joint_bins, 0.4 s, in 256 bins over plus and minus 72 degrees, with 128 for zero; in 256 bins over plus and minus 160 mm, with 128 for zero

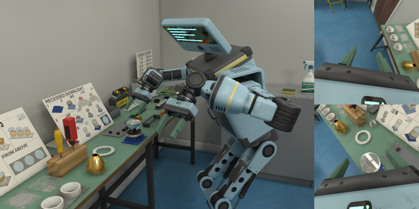R joints 106 38 -77 124 47 -76 -120, 531 -69 175, 64 32 -70, 44 -90 0, 110. L joints 18 88 29 125 -126 86 64, 480 524 276, 63 41 -65, 55 -84 0, 60. Torso joints 392. Base. Camera 670 1394 647, -18 -94 -29, -98 19 -3

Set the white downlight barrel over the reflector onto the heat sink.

128 129 128 128 128 129 128 255 128 130 127 128 128 128 129 139 128 129 120 125
